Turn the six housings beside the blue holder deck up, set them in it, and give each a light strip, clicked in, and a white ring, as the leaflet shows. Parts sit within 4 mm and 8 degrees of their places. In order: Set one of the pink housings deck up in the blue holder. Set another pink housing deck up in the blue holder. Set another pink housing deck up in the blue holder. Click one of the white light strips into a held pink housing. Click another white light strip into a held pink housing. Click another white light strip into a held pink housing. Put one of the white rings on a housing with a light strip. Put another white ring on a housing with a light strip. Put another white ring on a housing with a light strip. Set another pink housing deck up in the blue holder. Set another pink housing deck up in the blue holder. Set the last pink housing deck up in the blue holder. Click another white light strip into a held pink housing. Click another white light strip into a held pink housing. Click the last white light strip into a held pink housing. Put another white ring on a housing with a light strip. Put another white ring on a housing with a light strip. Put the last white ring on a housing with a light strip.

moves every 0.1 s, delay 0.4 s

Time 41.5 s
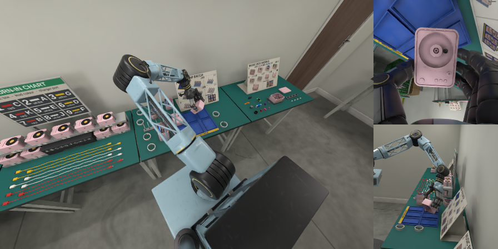C553 R525686442545588485530501595076t500449676i530548678m500548678r470548678e448567363

R494503495508514513500
R495503495508515512500
R495505494509514511500
R495507494510514511500
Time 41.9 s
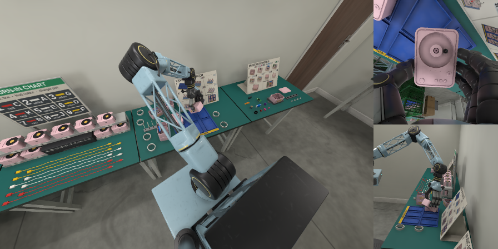C553 R522686440522597486551501586076t500449676i530548678m500548678r470548678e460556364

R494507493510514510500
R495508493510515510500e519482496
R493510494511514509500
R494511494512514509500
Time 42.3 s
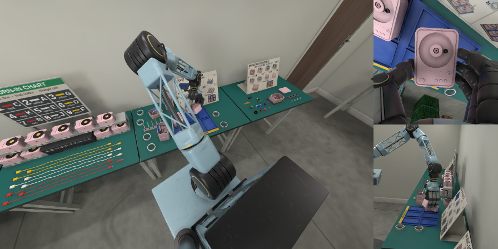C553 R520688438506600494566501575076t500449676i530548678m500548678r470548678e466549364

R494510494512514508500
R495510493512514507500e530482498
R494511494510511505500e533485501
R496512495508509504500e527491504
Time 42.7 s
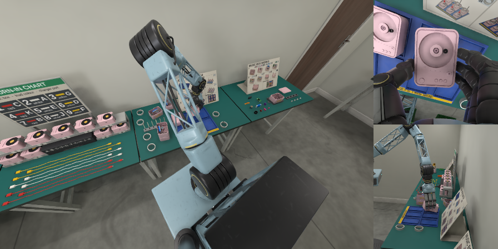C553 R516693436491599512581500558076t500449676i530548678m500548678r470548678e477540362

R497514496507508503500e513501507
R498520497504505502500
R499521499502502501500
R500514500
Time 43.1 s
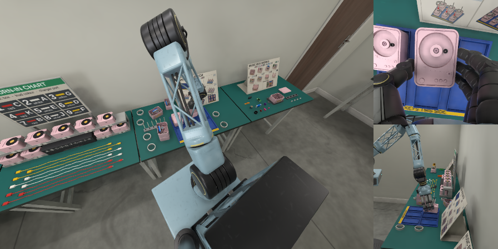C553 R514697434486595527590500544076t500449676i530548678m500548678r470548678e486535362

hold
hold
hold
hold
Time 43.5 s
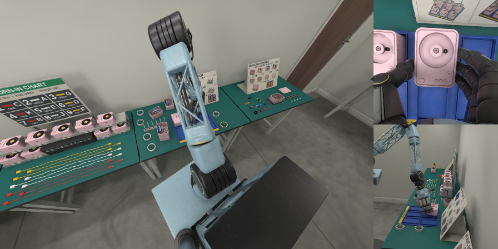C553 R513705433486593534593500537076t500449676i530548678m500548678r470548678e488538366

R500502498
R499504498
R499505498500499500500
R499505499
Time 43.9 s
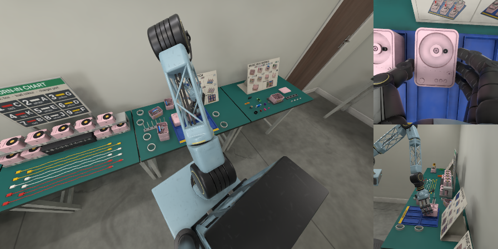C553 R513706433486593535593500537076t500449676i530548678m500548678r470548678e487540367

R500505499
R500505499
R500505500
R500505500
